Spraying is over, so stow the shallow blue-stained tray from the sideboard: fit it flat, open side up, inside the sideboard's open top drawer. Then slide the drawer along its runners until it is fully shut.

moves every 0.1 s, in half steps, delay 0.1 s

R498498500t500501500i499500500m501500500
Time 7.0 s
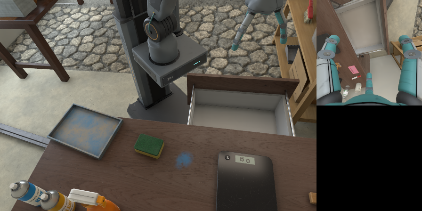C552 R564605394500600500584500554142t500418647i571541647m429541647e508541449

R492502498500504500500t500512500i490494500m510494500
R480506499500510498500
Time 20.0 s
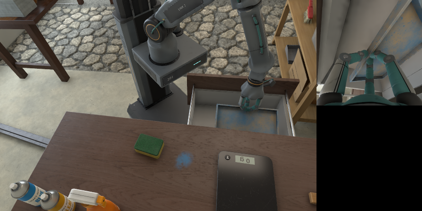C552 R576705391497599490479490403001t500489646i505505646m495505646e547574422

R495586488
R496566494498500498500
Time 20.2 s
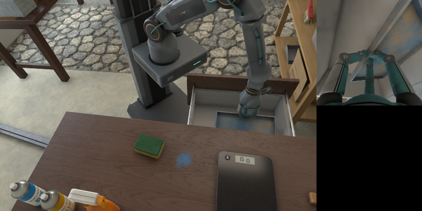C552 R576714389497599490479490403001t500489646i505505646m495505646e550581418

R498550498
R500542500
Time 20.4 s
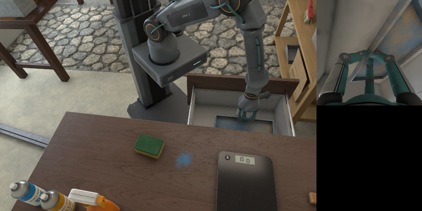C552 R576719389498599490479490403001t500489646i505505646m495505646e552585416

R500538500
R498536500
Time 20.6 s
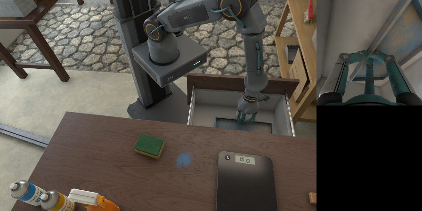C552 R576722389498599490479489403001t500489646i505505646m495505646e553588415

R498536500
R498534500
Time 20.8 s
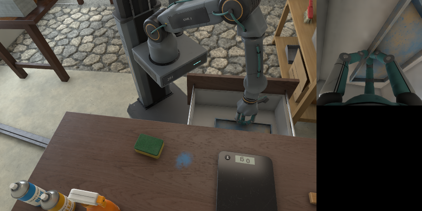C552 R576726389498599489479489403001t500488646i505504646m495504646e554590415

R500528500
R500522500
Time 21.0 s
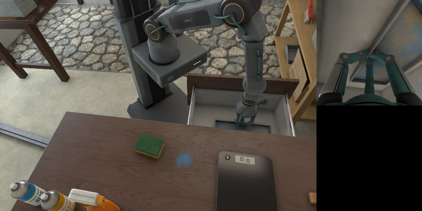C552 R576729389498599489479489403000t500488646i505504646m495504646e555593414

R498512500m530482472
hold
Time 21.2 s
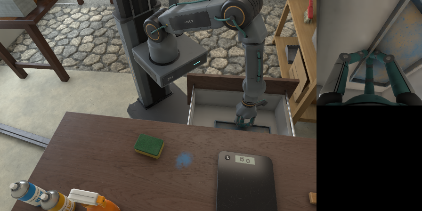C552 R576730389498599489479489403000t500488646i505504646m495504646e556594413

R498500500
hold
hold
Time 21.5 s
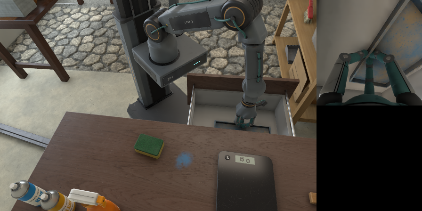C552 R576730389498599489479489403001t500487646i505504646m495504646e556594413

Rt500514492i483490488m517490488
Rt500499500i499500500m501500500
Rt500498500i502501500m498501500
Rt500497500i503502500m497502500
Rt500492500i510505500m490505500
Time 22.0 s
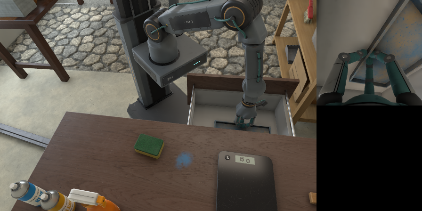C552 R576730389498599489479489403005t500485647i506505646m493505646e556594413

Rt500491499i511505500m490505500
Rt500496500i511505501m489505501
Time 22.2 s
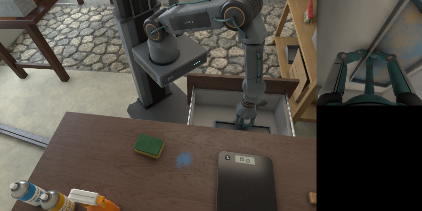C552 R576730389498599489479489403013t500481647i510507645m490507645e556594413

Rt500501500i509504501m491504501
R498490500i507503501m493503501
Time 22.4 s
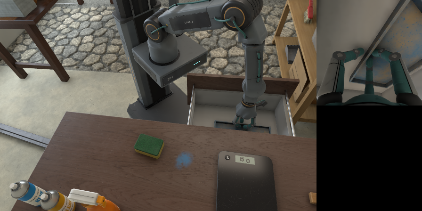C552 R576730389498599489479489403024t500478646i516509646m484509646e556594413

R498472500t500502500i505502501m495502501
R500444502i501500501m499501501
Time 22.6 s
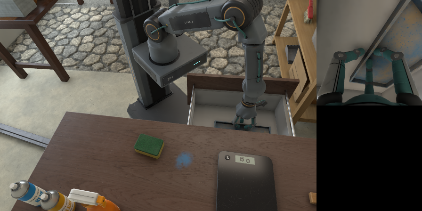C552 R576730389498599489479489403029t500479647i520511646m480511646e555593414

R500414504498500500500i497499500m503499500
R504392508496500500500
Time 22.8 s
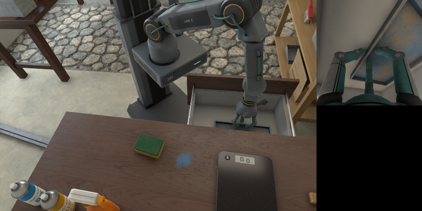C552 R576725389498599489479489403029t500480646i521512647m479512647e554588416

R505374514490500503500i497499500
R509366518486500503500
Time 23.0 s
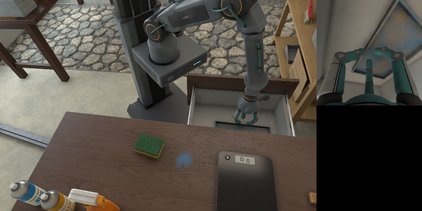C552 R576715390498599488479487403026t500480646i519511647m482511646e551580420

R509362522484500505500
R511362523484500505500
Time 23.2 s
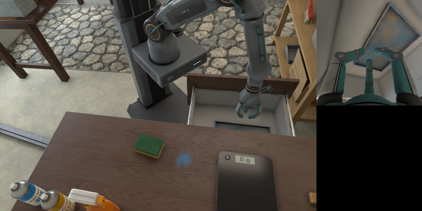C552 R577704391497599483480483404025t500480646i518510647m482511646e547571426

R514362527484500505500
R516370543482500505500
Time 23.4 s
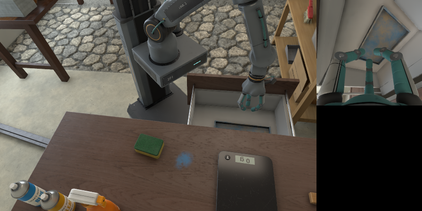C552 R578692393496598478480478405025t500480646i518510647m482510646e543564433

R522384565478500505500
R529410591474500505500
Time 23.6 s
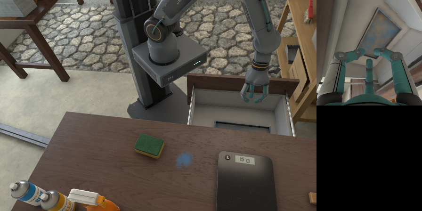C552 R580680397495596473480473406025t500480646i518510647m482510646e540558441

R536438612472500506500
R539466626470500506500
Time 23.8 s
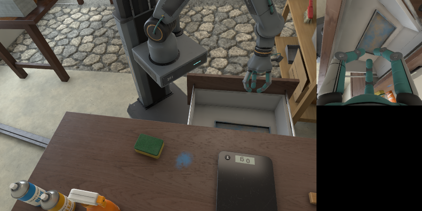C552 R582673404493594466481465408025t500480646i518510647m482510646e539555449

R539486632472500506500
R539510628470500506500
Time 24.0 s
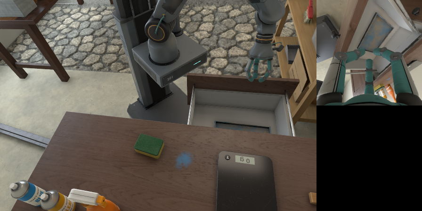C552 R586670415491590457482456412025t500480646i518510647m482510646e542555458

R537538620468502508500
R531572592468502508500
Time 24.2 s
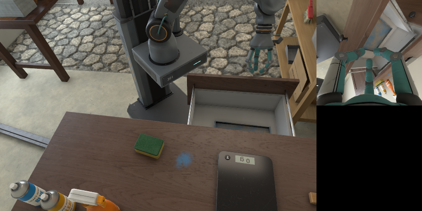C552 R589671426490586449482448416025t500480646i518510647m482510646e547558466

R521604555472500506500
R509622516476500505500
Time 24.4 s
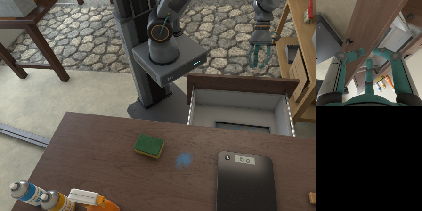C552 R592677434487580441483440422025t500480646i518510647m482510646e556565472

R502624492480500503500
R499604478484500503500
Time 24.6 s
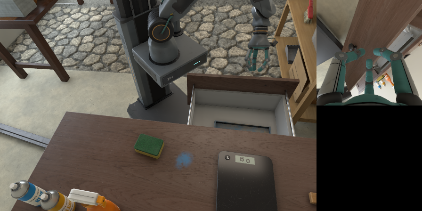C552 R593688435486575436484434427025t500480646i518510647m482510646e564575474

R494572468490500501500
R492540458494498500500
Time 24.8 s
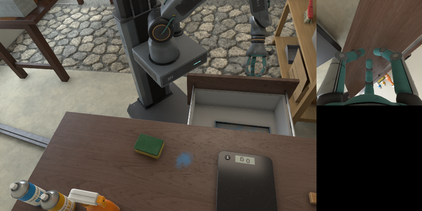C552 R593697433485572432485430430025t500480646i518510647m482510646e569582474

R487516449
R484504435
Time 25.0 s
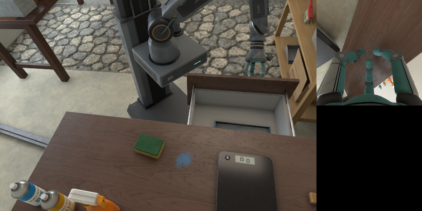C552 R592700429485571431485429431025t500480646i518510647m482510646e571583471

R479500413500500500500
R474500387m500504502
